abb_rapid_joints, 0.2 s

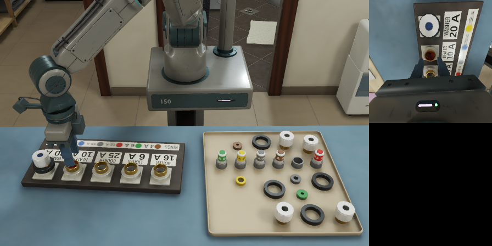R joints 1 39 -44 98 33 55 33, 504 -285 85, 1 -1 -100, -100 2 -1, 35. Torso joints 473. Base. Camera 1145 -11 710, -77 0 -64, 1 100 -1
MoveAbsJ [1.4,39.5,-44.1,98.4,32.5,55.0,33.0], vmax, fine, tool0;
g_MoveTo 34.7;
Set_torso [473.0];
Set_base [0.0,0.0,0.0];

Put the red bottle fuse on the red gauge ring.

MoveAbsJ [-4.6,34.6,-45.2,102.1,29.3,55.0,34.4], vmax, fine, tool0;
